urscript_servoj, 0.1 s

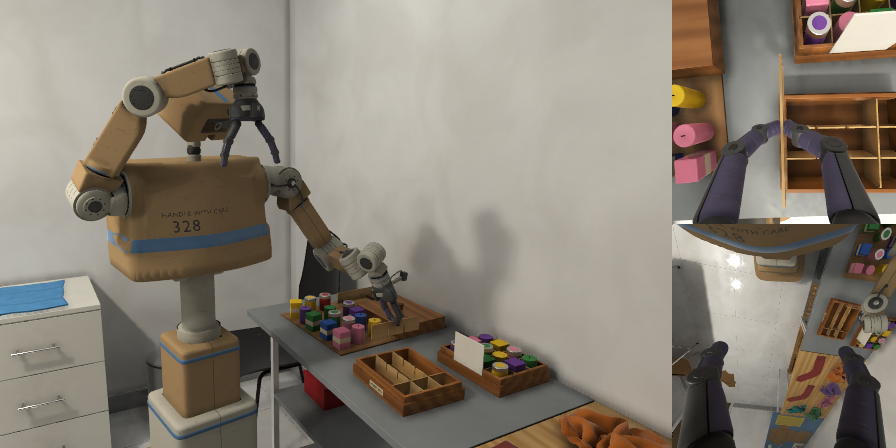R joints 160 -19 -125 51 59 105 -155, 239 57 649, 14 0 -99, 0 100 0, 126, tips 0 -74 146, 0 74 147. L joints 3 34 -11 109 31 -109 153, 327 492 146, 5 40 -91, 99 -15 -1, 0, tips 0 5 145, 0 -8 145. Torso joints 620. Base. Camera 1473 -618 781, -78 59 -21, 61 80 1
servoj([2.7990, -0.3347, -2.1749, 0.8909, 1.0361, 1.8278, -2.7030]) # right
rq_move(0) # right
set_thumb([0.000, -0.074, 0.146]) # right
set_index([0.000, 0.074, 0.147]) # right
servoj([0.0459, 0.5973, -0.1978, 1.9105, 0.5465, -1.9057, 2.6646]) # left
rq_move(255) # left
set_thumb([0.000, 0.005, 0.145]) # left
set_index([0.000, -0.008, 0.145]) # left
set_torso([0.620])
set_base([0.000, 0.000, 0.0000])

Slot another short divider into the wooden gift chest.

servoj([2.7990, -0.3344, -2.1735, 0.8915, 1.0352, 1.8278, -2.7029]) # right
servoj([0.2445, 0.5308, -0.3162, 1.7474, 0.4949, -1.8981, 2.7245]) # left
set_thumb([0.000, -0.022, 0.128]) # left
set_index([0.000, 0.032, 0.116]) # left
set_base([0.000, 0.000, -0.0004])
